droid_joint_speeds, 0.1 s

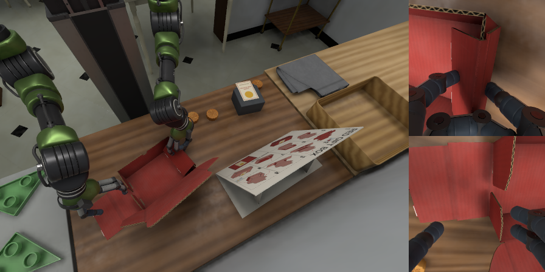R joints -12 -1 97 -27 -83 -93, 498 -154 118, 11 25 -96, -34 92 20, 76, tips 0 -47 146, 12 46 147, -12 46 146. L joints -21 -10 97 -22 -96 -49, 405 115 61, 23 -25 -94, -26 91 -31, 2, tips 0 17 149, 12 -27 151, -12 22 97. Torso joints 760. Base. Camera 700 57 736, -41 23 -88, 43 90 3

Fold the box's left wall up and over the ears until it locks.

[-0.10, 0.02, -0.46, -0.39, 0.30, 0.48, 0.39, 0.000, 0.000, 0.000, 0.000, 0.000, 0.000, 0.000, 0.000, 0.000, 0.00, 0.00, 0.00, 0.00, 0.00, 0.00, 1.00, 0.000, 0.000, 0.000, 0.000, 0.000, 0.000, 0.000, 0.000, 0.000, 0.000, 0.000, 0.000, 0.00]
